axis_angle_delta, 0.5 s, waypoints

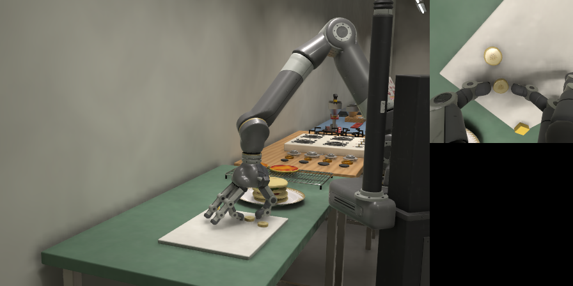R 162 431 20, 0 2 -100, -5 100 2, 38, tips 0 -32 158, 30 125 157, 0 29 160, -30 124 157. Base. Camera -1219 970 510, 94 -29 -17, -29 -96 1

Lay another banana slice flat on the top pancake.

position: 0.1 0.0 -0.1; rotation: 0.73 -0.61 0.30 0.1; gripper: 3.0; thumb: 0.0 0.3 -0.1; index: 0.0 -0.2 0.2; middle: 0.0 -0.3 -0.1; ring: 0.0 -0.2 0.2
base: 0.0 0.0 0.0
